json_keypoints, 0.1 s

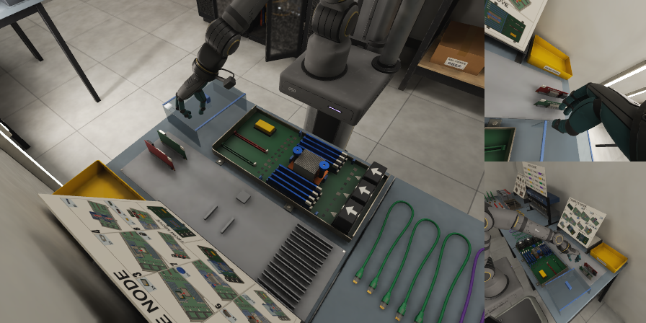R 500 -156 154, -2 0 -100, 81 -58 -2, 19, tips 13 23 105, 18 55 105, 3 55 105. Base. Camera 822 309 684, -42 -40 -81, -63 77 -5
{"arm": {"points": [501.8, -156.3, 274.0, 483.6, -144.9, 154.4, 515.4, -167.6, 153.7], "thumb": [12.7, 23.4, 104.5], "index": [17.6, 55.2, 105.1], "middle": [3.3, 54.9, 105.0]}, "base": [0.0, 0.0, 0.000]}

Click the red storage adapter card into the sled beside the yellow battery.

{"arm": {"points": [558.1, -193.4, 306.3, 538.9, -187.8, 186.5, 575.9, -199.3, 186.2], "thumb": [12.6, 23.2, 104.6], "index": [17.8, 54.5, 105.3], "middle": [3.3, 54.6, 105.0]}, "base": [0.1, -0.3, -0.001]}
